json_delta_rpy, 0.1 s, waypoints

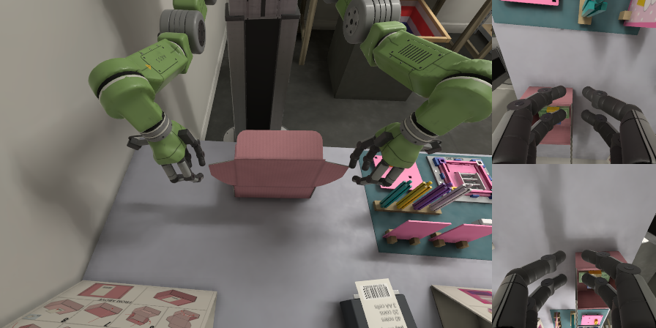R 556 -212 166, 1 26 -97, -100 6 1, 20, tips 18 -18 146, 18 18 147, -18 18 147, -18 -18 146. L 581 196 165, -2 -26 -97, 100 -6 -1, 21, tips 18 18 147, 18 -19 147, -18 -18 146, -18 19 147. Base. Camera 870 -87 661, -55 1 -84, 3 100 -1

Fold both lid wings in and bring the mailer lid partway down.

{"right": {"position": {"x": 0.2, "y": 56.3, "z": 0.3}, "rotation": {"roll": -0.1, "pitch": -0.3, "yaw": 0.1}, "thumb": {"thumb_x": 0.0, "thumb_y": -0.7, "thumb_z": 0.0}, "index": {"index_x": 0.0, "index_y": 0.4, "index_z": 0.1}, "middle": {"middle_x": 0.0, "middle_y": 0.4, "middle_z": 0.0}, "ring": {"ring_x": 0.0, "ring_y": 0.1, "ring_z": 0.0}}, "left": {"position": {"x": -4.8, "y": -56.3, "z": 1.6}, "rotation": {"roll": 0.2, "pitch": -0.1, "yaw": -0.3}, "grip": 0.17, "thumb": {"thumb_x": 0.0, "thumb_y": 1.6, "thumb_z": 0.1}, "index": {"index_x": 0.0, "index_y": -0.3, "index_z": -0.1}, "middle": {"middle_x": 0.0, "middle_y": 0.3, "middle_z": 0.5}, "ring": {"ring_x": 0.0, "ring_y": 0.2, "ring_z": 0.2}}, "base": {"forward": 0.7, "left": 0.0, "turn_left": 0.0}}
